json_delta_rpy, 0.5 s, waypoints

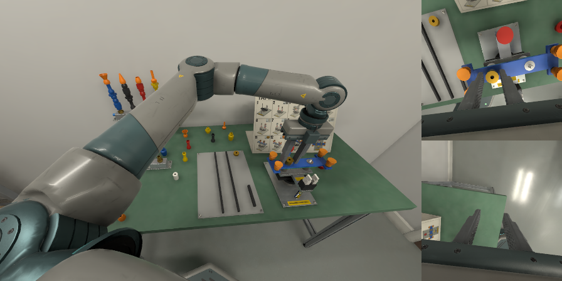R 759 -532 232, 0 0 -100, -86 -51 0, 52. L 582 -73 157, 0 0 -100, 43 -90 0, 37. Base. Head 26 42. Camera 132 35 578, 67 33 -67, 44 -90 0

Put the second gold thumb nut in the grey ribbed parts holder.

{"right": {"position": {"x": 0.1, "y": -0.2, "z": -0.3}, "rotation": {"roll": -0.1, "pitch": -0.2, "yaw": 0.1}}, "left": {"position": {"x": -0.2, "y": -0.6, "z": -1.2}, "rotation": {"roll": -0.1, "pitch": -0.2, "yaw": -72.9}}, "base": {"forward": 0.0, "left": -0.3, "turn_left": -0.1}}
